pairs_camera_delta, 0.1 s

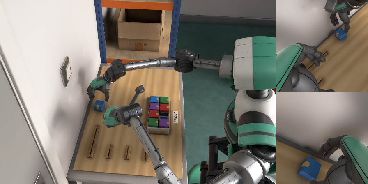R -189 29 1301, 0 72 69, -97 -18 19, 56, tips 15 11 125, 24 82 125, 6 82 125, -10 40 66, -21 39 59. L -69 118 1077, 21 48 85, 88 29 -38, 60, tips 15 -9 124, 24 -84 126, 6 -84 126, -10 -40 66, -21 -39 59. Base. Camera 1016, 1 -72 -70

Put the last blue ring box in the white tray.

R: position x=-2 y=+8 z=+10 rotation rx=+0.3 ry=+0.4 rz=+1.0 grip=+1 thumb thumb_x=+0 thumb_y=-1 thumb_z=+0 index index_x=+0 index_y=-1 index_z=+0 middle middle_x=+1 middle_y=+0 middle_z=+0 ring ring_x=+0 ring_y=+0 ring_z=+0 little little_x=+0 little_y=+0 little_z=+0 | L: position x=+1 y=-1 z=+0 rotation rx=+0.0 ry=+0.0 rz=+0.0 grip=+1 thumb thumb_x=+0 thumb_y=+0 thumb_z=+0 index index_x=+0 index_y=+0 index_z=+0 middle middle_x=+0 middle_y=+0 middle_z=+0 ring ring_x=+0 ring_y=+0 ring_z=+0 little little_x=+1 little_y=+0 little_z=+0 | base forward=+0 left=+0 turn_left=+0.0
